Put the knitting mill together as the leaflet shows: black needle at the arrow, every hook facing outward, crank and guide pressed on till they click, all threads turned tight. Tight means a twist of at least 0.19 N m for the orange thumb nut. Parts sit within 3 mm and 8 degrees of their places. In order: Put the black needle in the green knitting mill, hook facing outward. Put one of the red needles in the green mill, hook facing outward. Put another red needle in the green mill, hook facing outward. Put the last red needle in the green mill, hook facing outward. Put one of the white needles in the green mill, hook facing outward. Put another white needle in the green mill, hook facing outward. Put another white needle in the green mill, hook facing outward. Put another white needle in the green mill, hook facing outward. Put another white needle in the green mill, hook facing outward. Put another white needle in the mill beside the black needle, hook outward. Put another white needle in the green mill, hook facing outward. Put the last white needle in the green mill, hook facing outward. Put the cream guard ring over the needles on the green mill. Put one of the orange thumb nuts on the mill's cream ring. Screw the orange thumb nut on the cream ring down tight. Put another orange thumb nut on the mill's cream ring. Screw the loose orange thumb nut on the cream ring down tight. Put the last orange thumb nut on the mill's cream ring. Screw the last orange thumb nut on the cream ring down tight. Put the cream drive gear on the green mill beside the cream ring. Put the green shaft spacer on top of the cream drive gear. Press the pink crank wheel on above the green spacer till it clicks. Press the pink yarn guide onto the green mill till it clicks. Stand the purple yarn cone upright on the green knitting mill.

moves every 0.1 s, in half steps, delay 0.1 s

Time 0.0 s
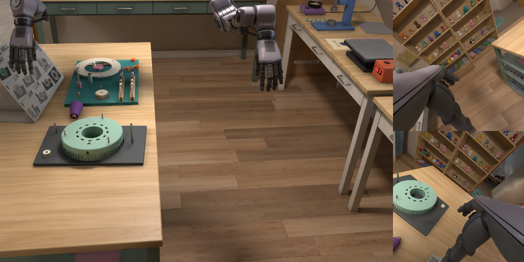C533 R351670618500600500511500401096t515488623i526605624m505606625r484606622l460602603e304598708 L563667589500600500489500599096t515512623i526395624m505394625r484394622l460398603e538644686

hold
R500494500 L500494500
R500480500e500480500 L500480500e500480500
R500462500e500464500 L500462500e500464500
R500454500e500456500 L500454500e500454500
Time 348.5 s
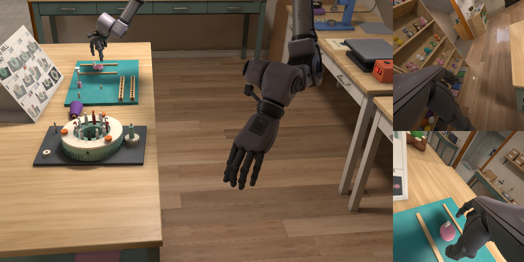C533 R386712741500600500450500587044t515506624i524587625m505544574r489540566l473537559e460608726 L533655449500600500563500578096t515512623i526395624m505394625r484394622l460398603e584633536

R498524514502510499500
R501516502
hold
hold
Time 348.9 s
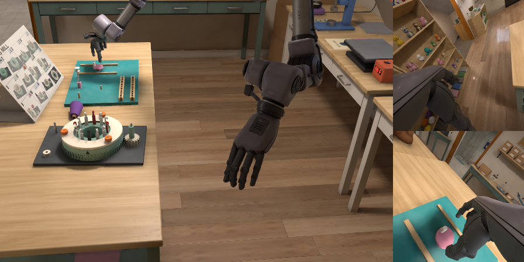C533 R385716744500600500456500590044t515506624i524587625m505544574r489540566l473537559e459614720 L533655449500600500563500578096t515512623i526395624m505394625r484394622l460398603e584633536

hold
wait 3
R500516497500496500500
R501532494500494500500
R502544493
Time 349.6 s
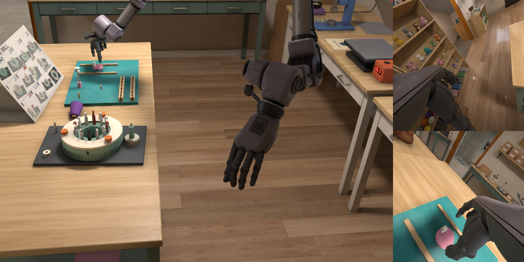C533 R384717744500600500455500589044t515506624i524587625m505544574r489540566l473537559e459616719 L533656450500600500563500578096t515512623i526395624m505394625r484394622l460398603e584633536

R500544497
R500536500
R500526500
R500514500
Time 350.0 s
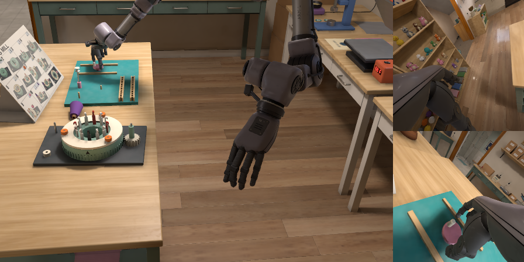C533 R385726743501600500454501589044t515506624i524587625m505544574r489540566l473537559e459625710 L533655449500600500563500578096t515512623i526395624m505394625r484394622l460398603e584633536

hold
hold
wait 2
Rt500502500i499496500
Rt500504500i499494500
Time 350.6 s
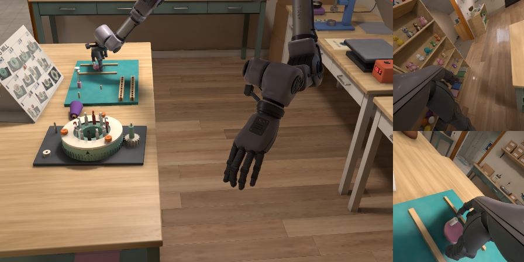C533 R385727743500600500454500589044t515506624i524586625m505544574r489540566l473537559e459627707 L533656449500600500563500578096t515512623i526395624m505394625r484394622l460398603e584633536

hold
Rt500503500i499495500
Rt500502500i499495500
Rt500502500i499495500
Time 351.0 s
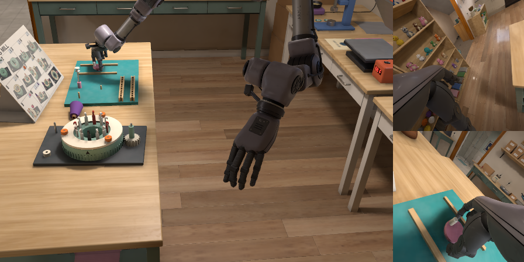C533 R385727743500600500454500589036t515510624i523579625m505544574r489540566l473537559e459627707 L533655449500600500563500578096t515512623i526395624m505394625r484394622l460398603e584633536

Rt500503500i499495500
Rt500503500i499495500
Rt500499500i500499500
Rt501508500i500493499m500500499r500500499
Rt501517498i499485497m500500497r500500497l500500498
Rt502523497i499480495
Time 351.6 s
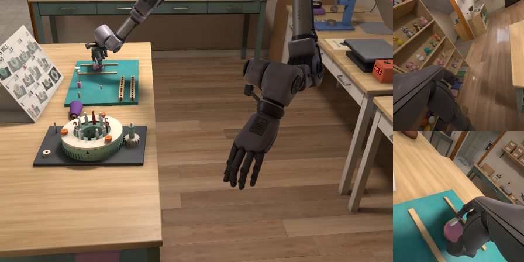C533 R385727743500600500454500589032t515512625i523574626m505544573r489540565l473537559e459627707 L533655449500600500563500578096t515512623i526395624m505394625r484394622l460398603e584633536

Rm500500497r500500497l500500497
Rt503523496i498477494m500500497r500500497
Rm500500497l500500498
Rm500500497r500500497l500500498
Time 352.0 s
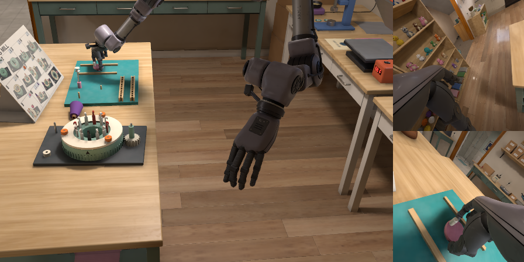C533 R385727743500600500454500589030t513514624i523574626m505544569r489540561l473537556e459627707 L533655449500600500563500578096t515512623i526395624m505394625r484394622l460398603e584633536

hold
R498486501m500500497r500501497l500501498
R498466501
R507452482500488500500t504523496m500500497r500501498l500501498
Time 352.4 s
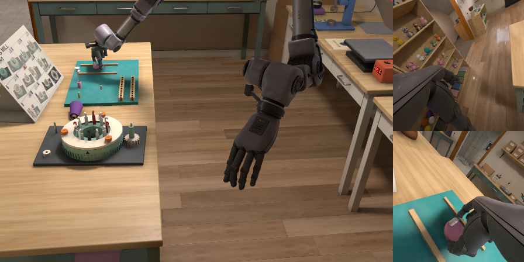C533 R385725743500600500454500589030t513514624i523574626m505544566r488541558l473538553e459626709 L533655449500600500563500578096t515512623i526395624m505394625r484394622l460398603e584633536

R521454445500470500500
R537468408500452500500
R545478385497440500500m500501499r500501499l500501499
R548486376497436500500
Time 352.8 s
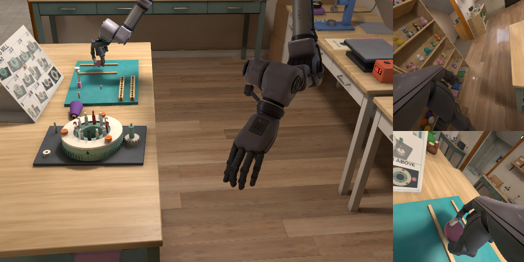C533 R390717730500600501434499575030t513514624i523574626m505544564r488542556l473539552e464614723 L533656449500600500563500578096t515512623i526395624m505394625r484394622l460398603e584633536

R548486373499432498500
R548488376499434498500
R548488376497434500500
R546488374497434500500
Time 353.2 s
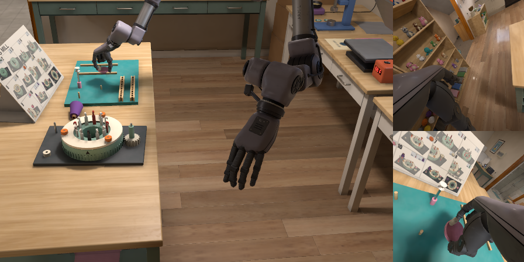C533 R400714704500600501407500536030t513514624i523574626m505545563r488543556l472539551e471610729 L533656449500600500563500578096t515512623i526395624m505394625r484394622l460398603e584633536

R546486374497432500500
R546486374497432500500t505523496l500501500
R546488380500436500500
R545488382500438500500
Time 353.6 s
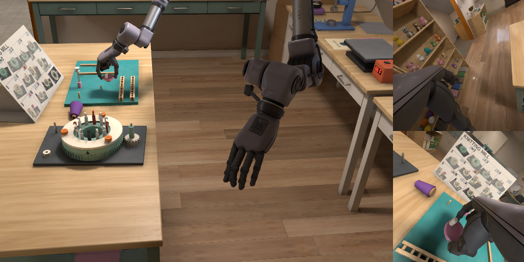C533 R409711679500600501401500489030t514514625i523574626m505545563r488543556l472540551e478613729 L533656450500600500563500578096t515512623i526395624m505394625r484394622l460398603e584633536

R539488392497442500500
R533488404497448500500
R533488406499450498500
R532490412499454498500
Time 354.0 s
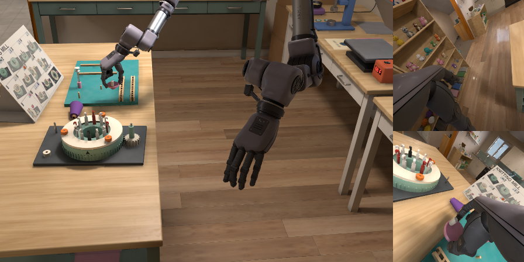C533 R418709657500600500413500451030t515514625i523574626m505545563r488543556l472540551e485621724 L533656449500600500563500578096t515512623i526395624m505394625r484394622l460398603e584633536

R532490415500454500500
R532490415500454500500
R534490408499452498500
R534490405499450498500
